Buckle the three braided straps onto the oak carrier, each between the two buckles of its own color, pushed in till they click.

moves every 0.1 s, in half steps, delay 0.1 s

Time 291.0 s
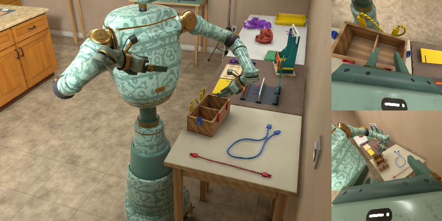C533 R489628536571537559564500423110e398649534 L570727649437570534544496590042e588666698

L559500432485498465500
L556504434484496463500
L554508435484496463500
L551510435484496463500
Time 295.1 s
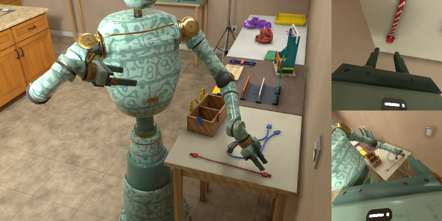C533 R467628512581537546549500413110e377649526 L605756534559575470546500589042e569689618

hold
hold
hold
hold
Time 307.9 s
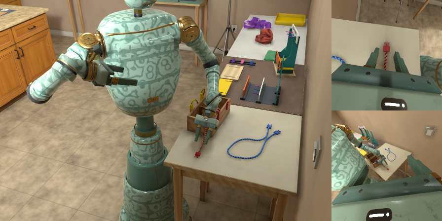C533 R467628512581537546549500413110e377649526 L536755577470576443411500546042e557693678

hold
hold
hold
L492514488499494499496e462520494
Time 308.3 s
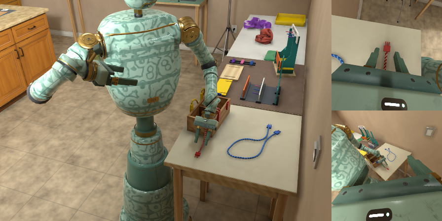C533 R467628512581537546549500413110e377649525 L536756577471577443410500545042e555694678

L484532477499488499500e430538485
L480542475e423540478
L483542478500496500500e436532474
L488534484
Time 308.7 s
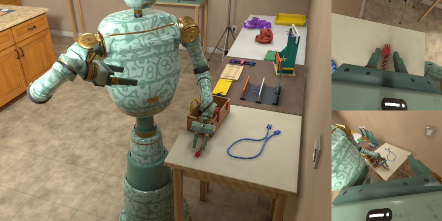C533 R467628512581537546549500413110e377649525 L533762573475577441408500540038e545700675

L495522491
L499512499
hold
L500500500
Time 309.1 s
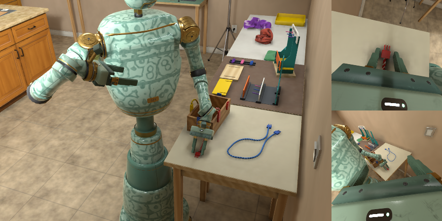C533 R467628512581537546549500413110e377649526 L532766571475577441408500539038e540703672

L500500500500500500462
hold
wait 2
L500498500
L500486500
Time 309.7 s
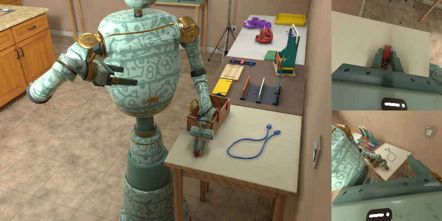C533 R467628512581537546549500413110e377649526 L532766571475576441408500539024e540703672

L500472500
L499454501e480500510
L499448501e473502511
L500464500
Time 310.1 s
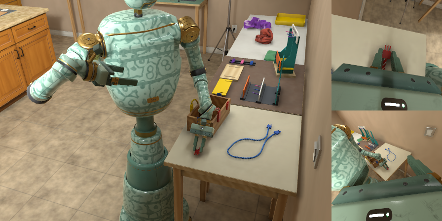C533 R467628512581537546549500413110e377649526 L532761571475577441408500539024e538702673

L500486500
hold
hold
L503480506496508496500
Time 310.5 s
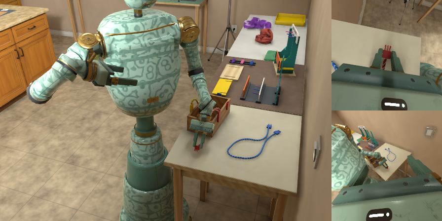C533 R467628512581537546549500413110e377649526 L532756571475577441408500539024e536702674

L506460513492516491500
L513442526489524488500
L518434538488530487500
L519434545485534487500
